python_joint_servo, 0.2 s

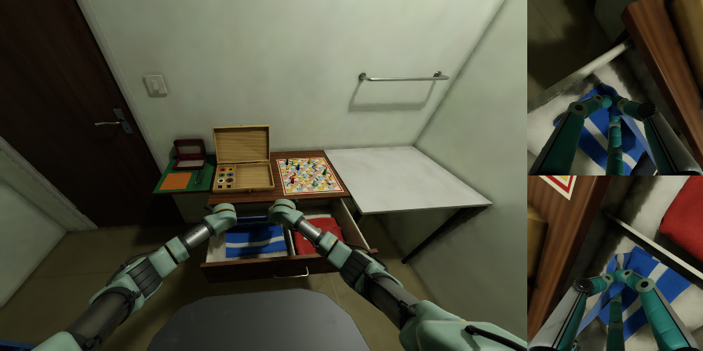R joints 37 14 -49 77 35 -81 -112, 628 -111 148, 56 1 -83, -83 -1 -56, 0, tips 0 -3 147, 6 4 149, -11 8 148. L joints 42 16 -60 76 36 -86 -103, 627 126 148, 56 12 -82, 83 -7 55, 2, tips 0 4 147, 7 -9 147, -10 -6 146. Torso joints 386. Base. Head -5 40. Camera 111 -7 848, 76 -7 -65, -9 -100 0
right.servo_j([0.643, 0.247, -0.856, 1.350, 0.617, -1.413, -1.958])
right.gripper.move(0.000)
right.move_thumb(0.000, -0.003, 0.147)
right.move_index(0.006, 0.004, 0.149)
right.move_middle(-0.011, 0.008, 0.148)
left.servo_j([0.732, 0.272, -1.046, 1.326, 0.635, -1.509, -1.804])
left.gripper.move(0.002)
left.move_thumb(0.000, 0.004, 0.147)
left.move_index(0.007, -0.009, 0.147)
left.move_middle(-0.010, -0.006, 0.146)
torso.move(0.386)
base.move(0.000, 0.000, 0.000)
head.move(-0.086, 0.700)

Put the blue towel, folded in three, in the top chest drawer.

right.servo_j([0.642, 0.249, -0.855, 1.349, 0.622, -1.414, -1.961])
right.gripper.move(0.055)
right.move_thumb(0.000, 0.029, 0.120)
right.move_index(-0.037, -0.021, 0.101)
right.move_middle(0.030, -0.017, 0.107)
left.servo_j([0.732, 0.270, -1.046, 1.322, 0.637, -1.514, -1.805])
left.gripper.move(0.049)
left.move_thumb(0.000, -0.030, 0.120)
left.move_index(-0.030, 0.017, 0.106)
left.move_middle(0.028, 0.016, 0.108)
